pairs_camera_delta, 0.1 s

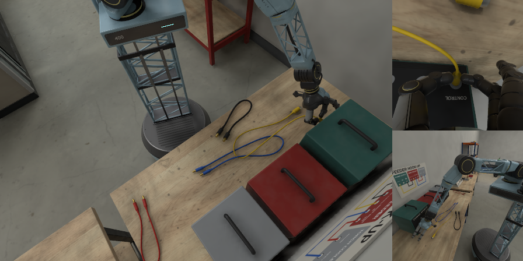R 593 -57 1111, 48 67 57, 71 -67 19, 13, tips 0 -21 159, 30 95 176, 0 16 161, -30 95 176. Base. Camera 1952, -11 -46 -88

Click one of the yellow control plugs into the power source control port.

position x=+4 y=-1 z=-1 rotation rx=-0.1 ry=-0.1 rz=-0.4 grip=-13 thumb thumb_x=+0 thumb_y=+16 thumb_z=-10 index index_x=+0 index_y=+0 index_z=+0 middle middle_x=+0 middle_y=-22 middle_z=-14 ring ring_x=+0 ring_y=+0 ring_z=+0 | base forward=+0 left=+0 turn_left=+0.0
